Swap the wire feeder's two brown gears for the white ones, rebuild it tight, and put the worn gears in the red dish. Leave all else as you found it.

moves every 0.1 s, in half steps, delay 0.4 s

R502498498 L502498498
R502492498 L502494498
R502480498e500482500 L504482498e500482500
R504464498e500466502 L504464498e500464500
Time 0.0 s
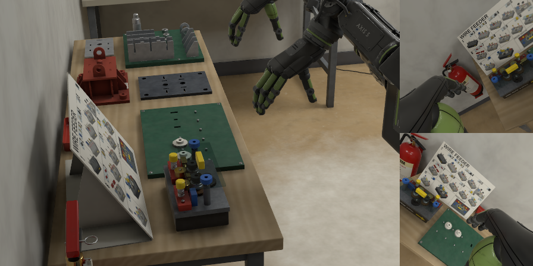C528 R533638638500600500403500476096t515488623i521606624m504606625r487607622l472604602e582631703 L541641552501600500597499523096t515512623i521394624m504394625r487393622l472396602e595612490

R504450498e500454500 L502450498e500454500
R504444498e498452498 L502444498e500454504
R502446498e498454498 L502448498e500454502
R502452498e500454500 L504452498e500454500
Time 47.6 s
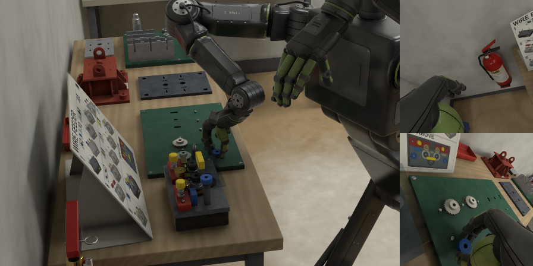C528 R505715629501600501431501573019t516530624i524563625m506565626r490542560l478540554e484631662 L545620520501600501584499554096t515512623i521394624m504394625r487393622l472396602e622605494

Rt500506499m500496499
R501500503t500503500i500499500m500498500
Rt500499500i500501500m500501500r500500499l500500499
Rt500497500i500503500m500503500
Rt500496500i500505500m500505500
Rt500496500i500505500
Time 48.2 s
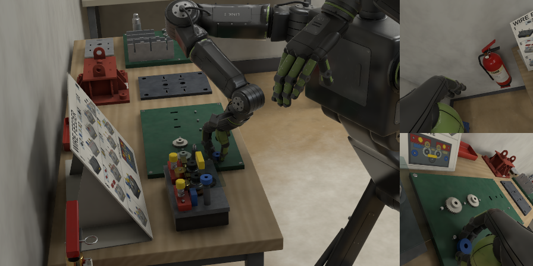C528 R505716629501600500431501573020t515529625i524563625m506564626r490542559l478541554e484631662 L545620520501600501584499554096t515512623i521394624m504394625r487393622l472396602e622605494

Rt500496500i500503500m500503500
Rt500496500
Rt500497500m500502500
R502486501m500501500
R502468501t500498500
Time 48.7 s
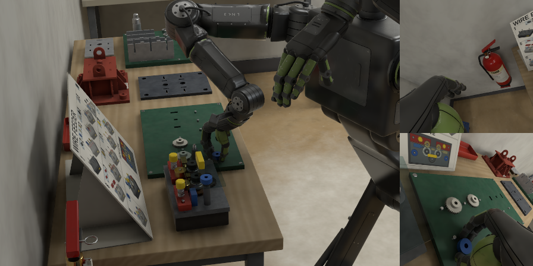C528 R505716629501600500431501572028t515526624i524568625m506569626r490542558l478541553e484631662 L545620520501600501584499554096t515512623i521394624m504394625r487393622l472396602e622605494

R501448498500516500500t500501500i500501500r500500502l501499502
R500432496500540500500r500500504l501498503
R499422482500564500500l501498503e507452494
R499420467500584500500r500500503l500499503e510444478
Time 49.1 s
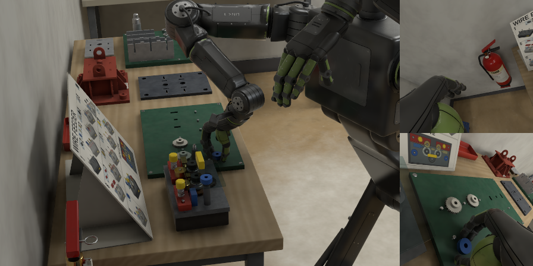C528 R505714629502600500431501572032t515523624i524568625m506570626r490542558l478541553e485630663 L545620520501600501584499554096t515512623i521394624m504394625r487393622l472396602e622605494

R497428451500596500500e508456471
R496442444500600500500r500500502l500500502e505474474
R497452437500602500500i500501500
R497464437498600499500r500500502l500500502
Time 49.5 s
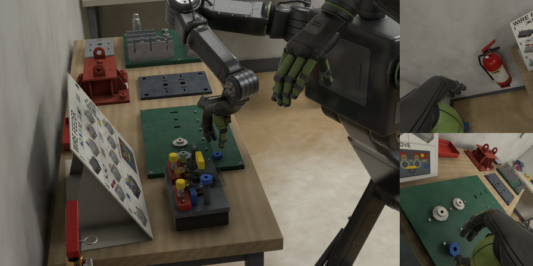C528 R505700627501600500460500592031t515524624i524569625m506570626r490542562l479539556e486620662 L545620520501600501584499554096t515512623i521394624m504394625r487393622l472396602e622605494

R497472437498598499500r500499501
R495478437500598500500r500499501l500501501
R496482435499600502500r500499501
R496486435497602501500
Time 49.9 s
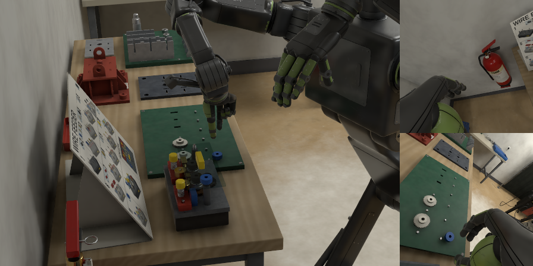C528 R504688614501600500533499595032t515524624i524570625m506570626r490542564l479538558e487617657 L545620520501600501584499554096t515512623i521394624m504394625r487393622l472396602e622605494

R495488437497600501500
R494490434498600499500
R494494432497600501500
R494496428497602501500
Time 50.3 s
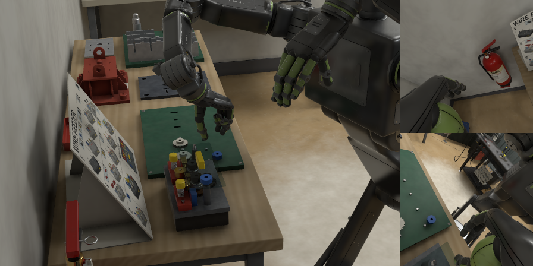C528 R503683599500600500588500548032t515524624i524570625m506570626r490541565l478539559e487617656 L545620520501600501584499554096t515512623i521394624m504394625r487393622l472396602e622605494

R495496426499600502500
R495498421499598502500e511466496
R495502421497590501500e515456480
R496506429497576501500e516456468
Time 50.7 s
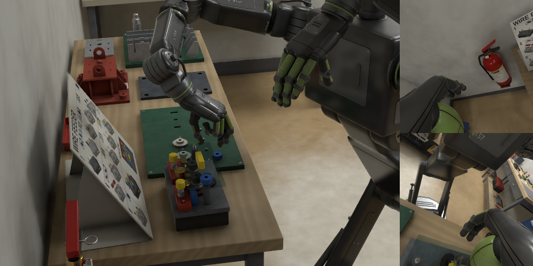C528 R502682584500600500597500475032t515524624i524570625m506570626r490540566l478539559e487617659 L545620520501600501584499554096t515512623i521394624m504394625r487393622l472396602e622605494

R497510446497556503500
R498516464497538503500
R498514484499520502500
R501506498499508502500
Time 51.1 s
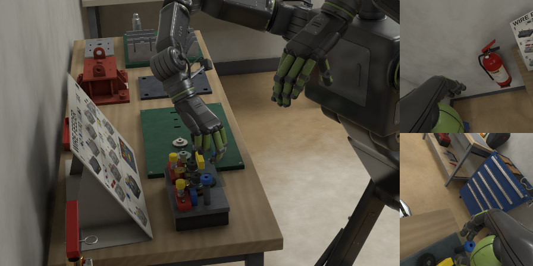C528 R501682567501600501559500419032t515524624i524570625m506570626r490540566l478539559e489609655 L545620520501600501584499554096t515512623i521394624m504394625r487393622l472396602e622605494

hold
hold
R500506504
R500516504
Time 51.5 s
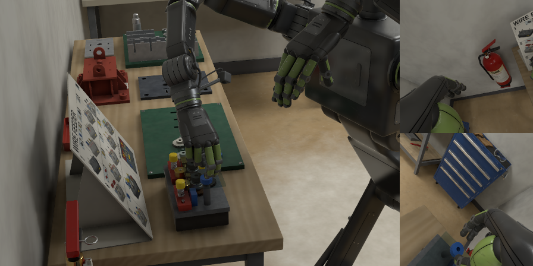C528 R500684560501600501538500407032t515524624i524570625m506570626r490540566l478539559e491605650 L545620520501600501584499554096t515512623i521394624m504394625r487393622l472396602e622605494

R500522504
R502520505
R503518503
R501516503
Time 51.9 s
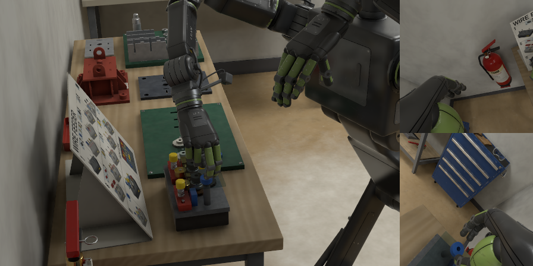C528 R500686561500600500537500407032t515524624i524570625m506570626r490540566l478539559e491605650 L545620520501600501584499554096t515512623i521394624m504394625r487393622l472396602e622605494

hold
hold
hold
hold
